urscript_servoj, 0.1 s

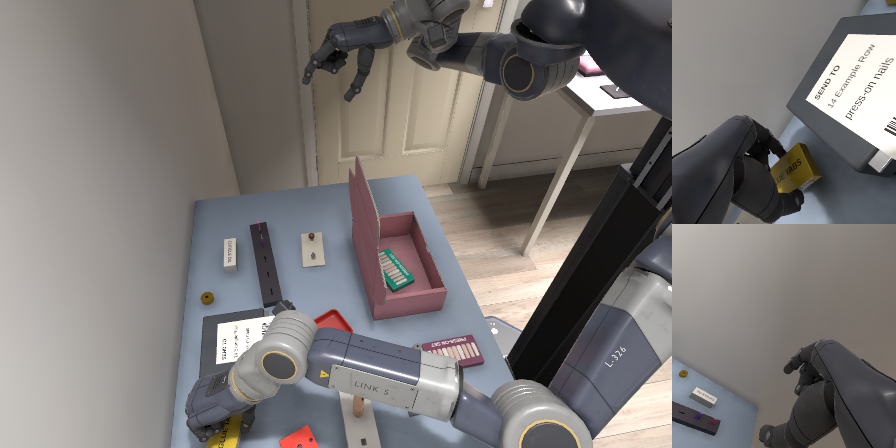R joints 67 80 -49 130 55 -88 46, 460 -242 363, 47 0 -88, 88 0 47, 47, tips 15 5 124, 15 89 126, 6 44 74, -10 40 66, -21 39 60. L joints 23 59 -60 56 29 -59 9, 695 198 47, 6 23 -97, -97 25 0, 26, tips 15 -17 124, 15 -72 125, 6 -44 64, -9 -41 57, -21 -41 52. Torso joints 562. Base. Camera 549 447 723, -10 -69 -72, -99 15 -2
servoj([1.1746, 1.3892, -0.8480, 2.2763, 0.9559, -1.5367, 0.8093]) # right
rq_move(131) # right
set_thumb([0.015, 0.005, 0.124]) # right
set_index([0.015, 0.089, 0.126]) # right
set_middle([0.006, 0.044, 0.074]) # right
set_ring([-0.010, 0.040, 0.066]) # right
set_little([-0.021, 0.039, 0.060]) # right
servoj([0.4011, 1.0292, -1.0482, 0.9839, 0.5025, -1.0329, 0.1589]) # left
rq_move(187) # left
set_thumb([0.015, -0.017, 0.124]) # left
set_index([0.015, -0.072, 0.125]) # left
set_middle([0.006, -0.044, 0.064]) # left
set_ring([-0.009, -0.041, 0.057]) # left
set_little([-0.021, -0.041, 0.052]) # left
set_torso([0.562])
set_base([0.000, 0.000, 0.0000])

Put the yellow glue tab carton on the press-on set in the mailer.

rq_move(132) # right
set_middle([0.006, 0.044, 0.073]) # right
set_little([-0.021, 0.039, 0.059]) # right
servoj([0.4372, 1.0480, -1.0273, 1.1089, 0.4754, -1.1239, 0.2044]) # left
rq_move(226) # left
set_thumb([0.016, -0.029, 0.122]) # left
set_index([0.016, -0.061, 0.123]) # left
set_middle([0.006, -0.044, 0.063]) # left
set_ring([-0.010, -0.042, 0.057]) # left
